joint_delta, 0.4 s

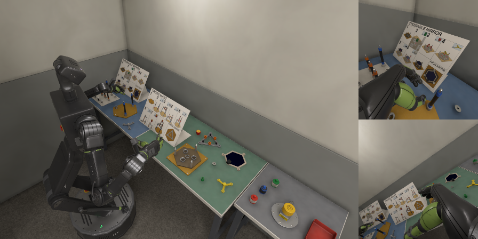R joints -14 39 73 122 -66 91 -132, 276 -380 377, 23 92 -31, 97 -25 0, 96, tips 15 -12 123, 21 106 124, 4 106 125, -13 107 122, -28 104 102. L joints -12 46 13 122 11 -67 106, 463 449 157, 69 -20 -70, -30 -96 -1, 28, tips 15 -25 124, 23 -69 126, 6 -68 126, -10 -40 66, -21 -39 59. Torso joints 440. Base. Camera -64 -1099 1141, 46 63 -63, 82 -57 4

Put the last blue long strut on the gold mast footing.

R500499499500499500499500t500500500i500500500r500500500 L306494741521627574426499t500500500i500499500m499500500r500500500l500500500 B500500500
